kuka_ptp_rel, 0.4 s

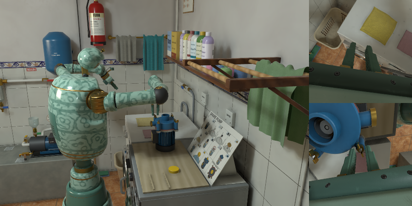R joints 102 33 -91 102 133 -111 33, 458 -128 237, 0 0 -100, -96 30 0, 22. L joints 47 106 -38 122 104 -60 -139, 432 457 296, 61 -4 -79, -6 -100 1, 22. Torso joints 373. Base. Camera -395 -1540 797, 49 82 -28, 86 -52 0

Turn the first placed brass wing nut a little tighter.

R: PTP_REL {A1 -0.90, A2 2.83, A3 5.79, A4 1.42, A5 4.79, A6 -7.61, A7 -23.90}
L: PTP_REL {A1 -0.04, A2 -0.08, A3 0.11, A4 0.02, A5 -0.04, A6 -0.12, A7 0.13}
